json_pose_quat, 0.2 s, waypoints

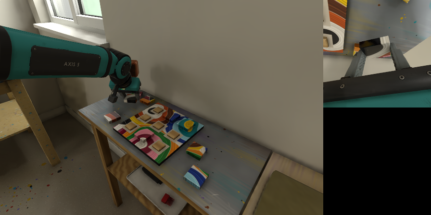R 745 181 63, 47 24 -85, -46 89 0, 51. Camera 282 -316 448, 68 49 -55, 58 -81 0
{"arm": {"position": [0.745, 0.181, 0.063], "rotation": [0.265, -0.226, 0.935, 0.066], "gripper": 0.051}}

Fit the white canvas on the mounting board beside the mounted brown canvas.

{"arm": {"position": [0.748, 0.171, 0.066], "rotation": [0.270, -0.127, 0.954, 0.038], "gripper": 0.043}}
